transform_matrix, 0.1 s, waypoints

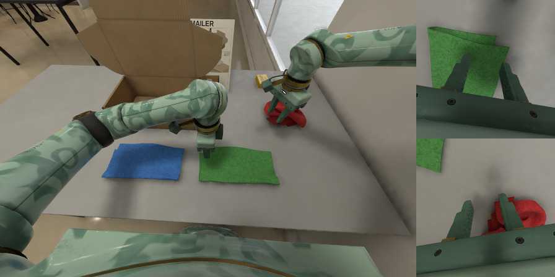R 538 -222 105, 0 0 -100, 88 47 0, 40. L 410 18 63, 0 -1 -100, 100 0 0, 46. Base. Head 3 56. Camera 174 3 474, 56 3 -83, 5 -100 0
right matrix: -0.466 0.885 0.001 0.538 0.885 0.466 0.004 -0.222 0.003 0.003 -1.000 0.105; gripper: 0.040
left matrix: 0.003 1.000 0.000 0.410 1.000 -0.003 -0.009 0.018 -0.009 0.000 -1.000 0.063; gripper: 0.046
base: 0.000 0.000 0.000
head: 0.052 0.980

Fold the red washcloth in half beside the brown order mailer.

right matrix: -0.592 0.806 0.009 0.565 0.806 0.592 -0.003 -0.233 -0.008 0.006 -1.000 0.105
left matrix: 0.003 1.000 -0.001 0.410 1.000 -0.003 -0.009 0.018 -0.009 -0.001 -1.000 0.063
